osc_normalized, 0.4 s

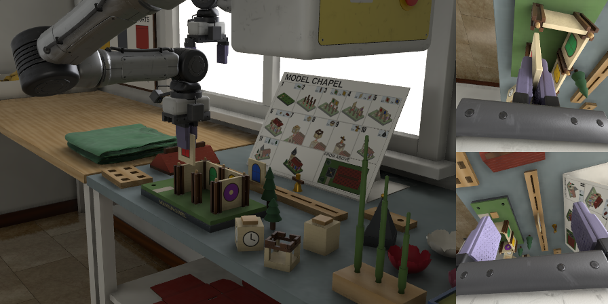R 640 -200 309, 0 0 -100, 0 -100 0, 94. L 387 37 158, -1 1 -100, -2 -100 -1, 5. Base. Camera -630 703 459, 77 -59 -26, -61 -79 1

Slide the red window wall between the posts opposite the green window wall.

[0.000, 0.000, 0.000, 0.000, 0.000, 0.000, -1.00, -0.002, -0.003, -0.086, -0.001, 0.010, 0.000, 0.99, 0.000, 0.000, 0.000]
